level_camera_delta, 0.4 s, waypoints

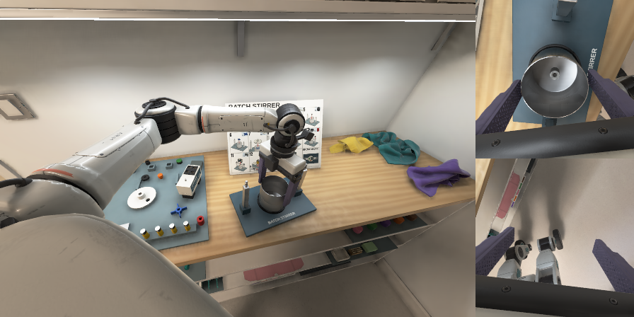R 393 229 6, 0 100 0, 53 0 -85, 128. L 121 428 344, 1 100 0, 58 0 -82, 106. Base. Head 33 40. Camera 1357, 0 64 77, 100 0 0

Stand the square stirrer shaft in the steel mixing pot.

R500500500 L448492472500500500500 B500500500
